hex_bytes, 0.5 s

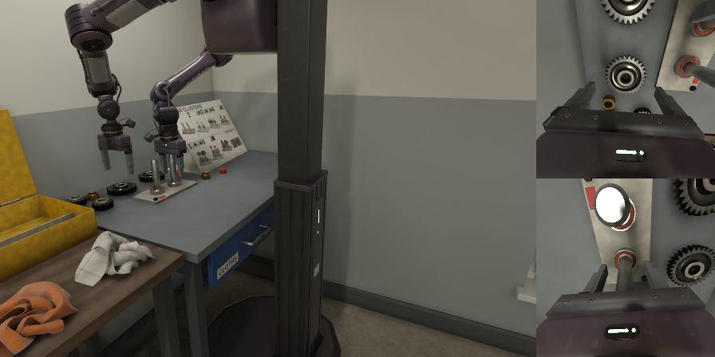R -354 373 1177, 0 100 0, -89 0 45, 66. L -530 344 1130, 0 100 0, 89 0 -46, 108. Base. Camera 1237, 0 32 95, 100 1 0

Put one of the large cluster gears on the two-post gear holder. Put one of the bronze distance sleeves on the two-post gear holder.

5FD7E2790800800800672800800800800800800057800800800
